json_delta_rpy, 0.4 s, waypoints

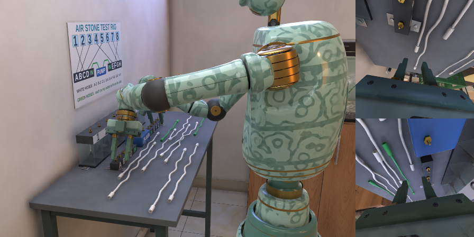R 547 -251 872, 0 -50 -87, 100 1 0, 37. L 544 180 873, 0 50 -87, -100 0 0, 36. Base. Camera 125 1140 1304, 22 -94 -28, -97 -23 0

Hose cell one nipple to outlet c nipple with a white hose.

{"right": {"position": {"x": -1.8, "y": 0.1, "z": -54.6}, "rotation": {"roll": -0.1, "pitch": -0.4, "yaw": -0.4}, "grip": 0.21}, "left": {"position": {"x": -0.8, "y": 1.3, "z": -55.3}, "grip": 0.20}}
